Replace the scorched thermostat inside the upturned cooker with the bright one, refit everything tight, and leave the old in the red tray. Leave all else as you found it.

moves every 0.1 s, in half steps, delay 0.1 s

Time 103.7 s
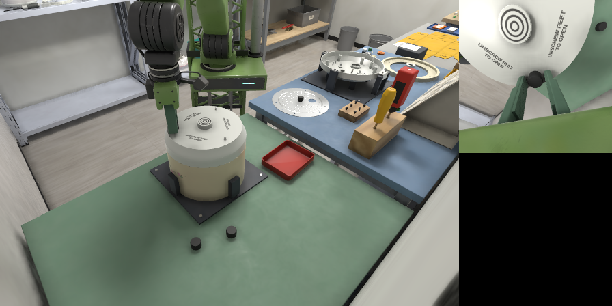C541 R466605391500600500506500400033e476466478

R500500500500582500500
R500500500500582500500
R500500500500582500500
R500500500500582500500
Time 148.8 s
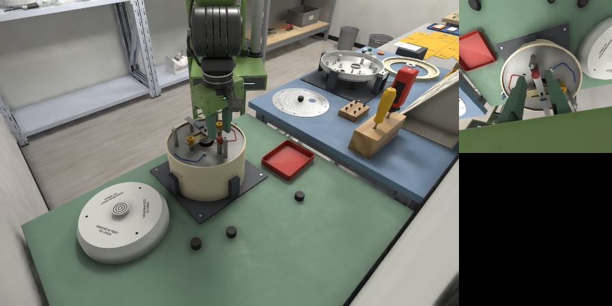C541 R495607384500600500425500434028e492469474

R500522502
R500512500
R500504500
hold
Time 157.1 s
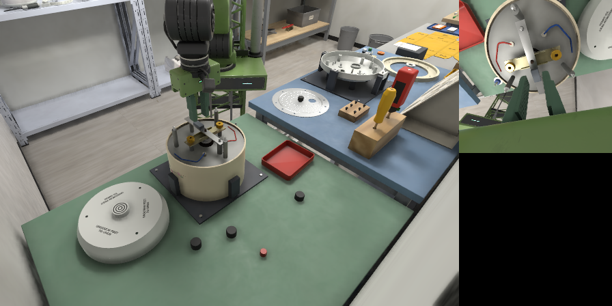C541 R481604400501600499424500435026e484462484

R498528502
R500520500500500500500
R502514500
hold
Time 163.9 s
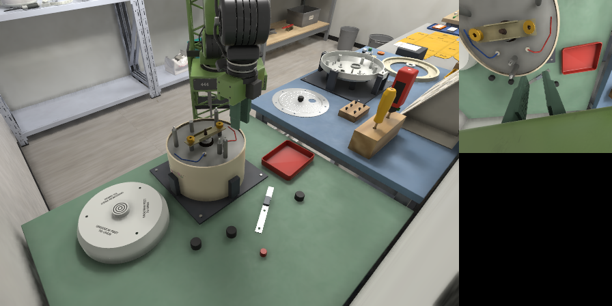C541 R506601390500600500572500570026e498466478

R440508566502572500500
R458522546500552502500
R478536524500528502500
R495542507502510500500
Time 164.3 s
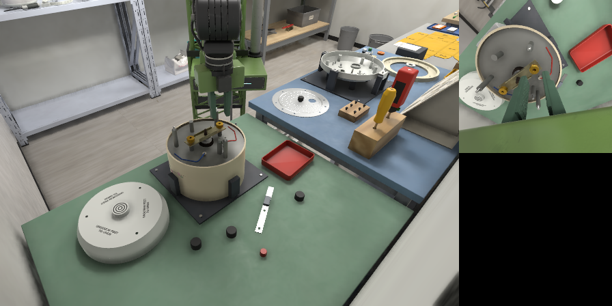C541 R495605403500600500595500530026e492461486

R498536502
R500522500500500500500
R500512500
hold
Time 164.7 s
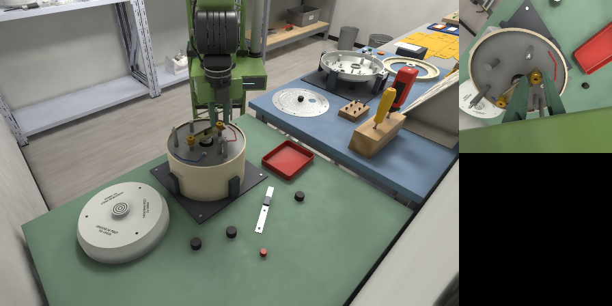C541 R494611403500600500596500528026e491463482

R500502500
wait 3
R500500500500500500474
hold
hold
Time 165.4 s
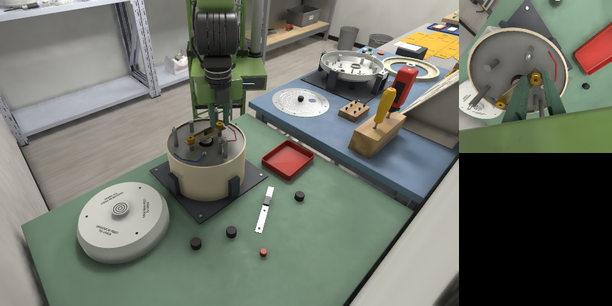C541 R494612403500600500596500528024e491464481

hold
hold
hold
R500500500500488500500
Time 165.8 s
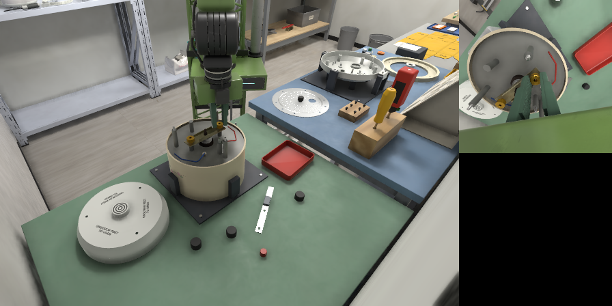C541 R494612403500600500596500528017e491464481

R500500500500456500500
R500500500500428500500
R500500500500420500500
R500500500500420500500
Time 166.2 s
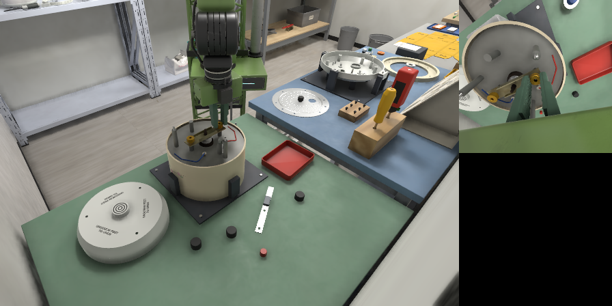C541 R494612403500600500584500555017e491464481

R500500500500418500500
R500500498500418500500
R500500498500418500500
R500500498500418500500
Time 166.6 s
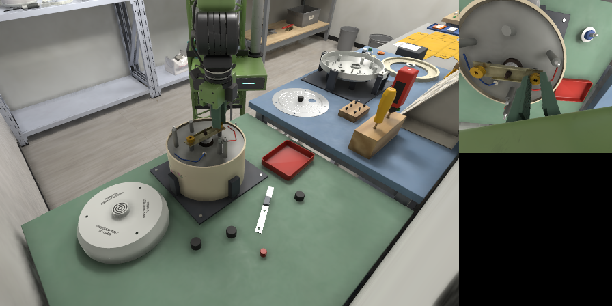C541 R494612403500600500536500593017e491464481

R500500498498420500500
R500500498498420500500
R500500498500418500500
R500500498500418500500
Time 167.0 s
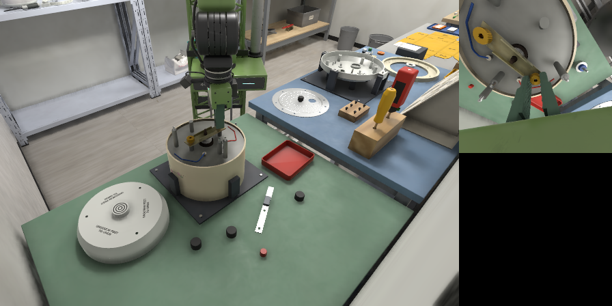C541 R494612403500600500476500597017e491464481

R500500498500420500500
R500500498500420500500
R500500498500418500500
R500500498500418500500
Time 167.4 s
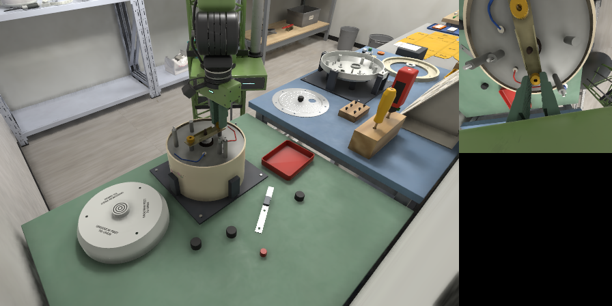C541 R494612403500600500424500565017e491464481

R500500498500418500500
R500500498500420500500
R502500498500420500500
R502500498500418500500
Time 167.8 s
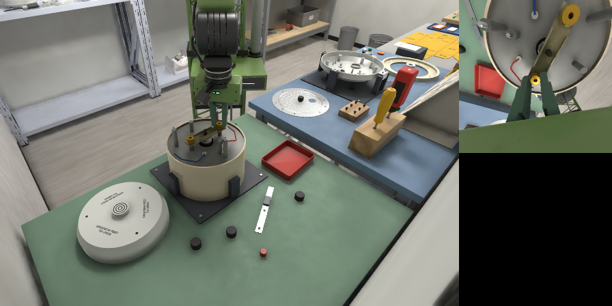C541 R494612403500600500400500509017e491464481

R502500498500418500500
R500500498500420500500
R500500498500420500500
R502500498500418500500
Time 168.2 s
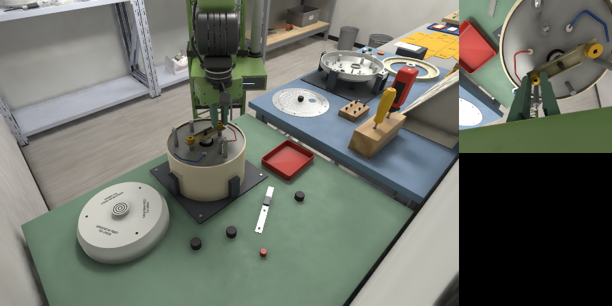C541 R494612403500600500414500450017e491464481

R502500500500418500500
R502500500500418500500
R502500500500418500500
R502500500500420500500
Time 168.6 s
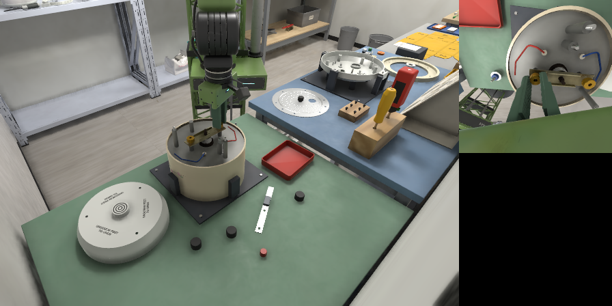C541 R494612403500600500459500409017e491464481

R500500500500420500500
R500500500500418500500
R502500500500418500500
R502500500500418500500
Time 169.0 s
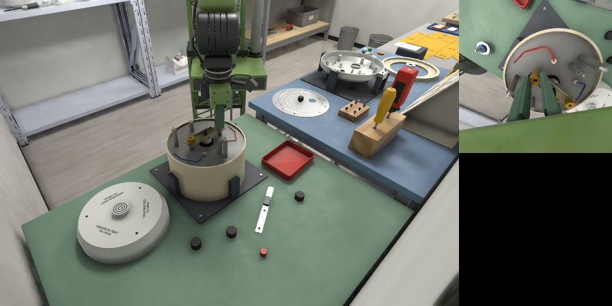C541 R494612403500600500519500402017e492464481

R502500500500420498500
R500500500500420498500
R500500500500418500500
R500500500500418500500
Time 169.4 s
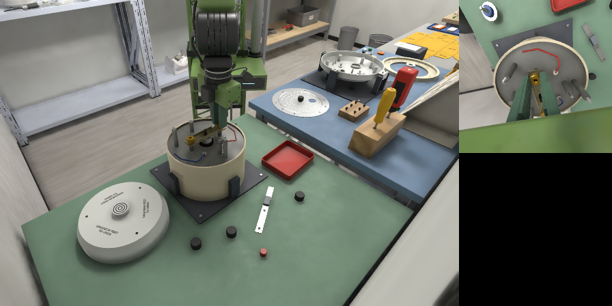C541 R494612403500600500572500431017e491464481

R500500500500422500500
R500500500500446500500
hold
hold
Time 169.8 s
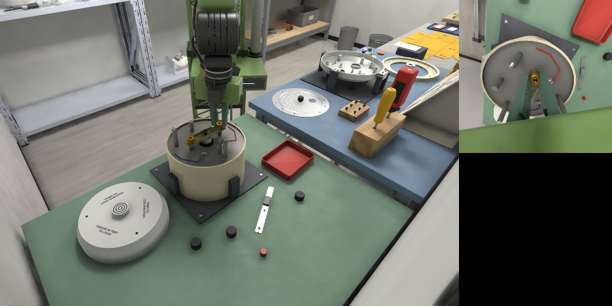C541 R494612403500600500598500478017e491464481

hold
R500500500500512500510
R500500500500526500508
R500500500500550500500
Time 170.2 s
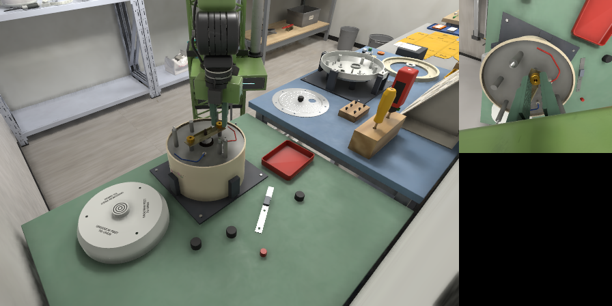C541 R494612403500600500597500476018e491464481

R500502500500572500500
R500502498500580500500
R500500498500582500500
R500500500500582500500
